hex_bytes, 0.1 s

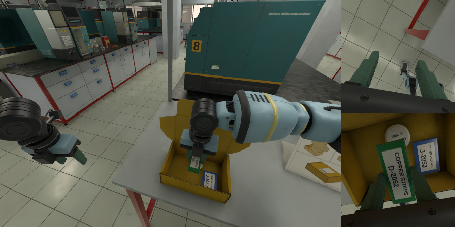R 92 422 288, 1 100 5, 96 0 -30, 39. L -320 382 254, 1 98 18, 100 0 -2, 60. Base. Camera 1393, 0 60 80, 100 0 0

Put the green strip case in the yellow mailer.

7F57278387FD831800BDD800800800800800800748800800800
